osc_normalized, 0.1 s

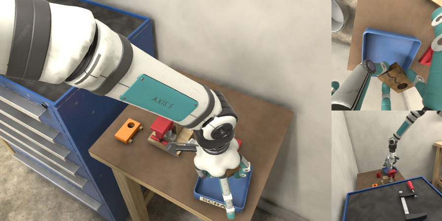R 636 -210 866, 16 -4 -99, 95 -26 16, 48, tips 0 -6 145, 102 -33 137, 28 35 149, -28 35 149, -102 -33 137. Base. Camera 338 -395 1504, 40 51 -76, 74 -67 -5

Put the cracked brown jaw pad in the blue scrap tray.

[0.000, 0.002, -0.037, 0.001, -0.001, -0.016, 0.58, 0.000, 0.000, 0.000, 0.000, 0.000, 0.000, 0.000, 0.000, 0.000, 0.000, 0.000, 0.000, 0.000, 0.000, 0.000, 0.000, 0.000, 0.000]
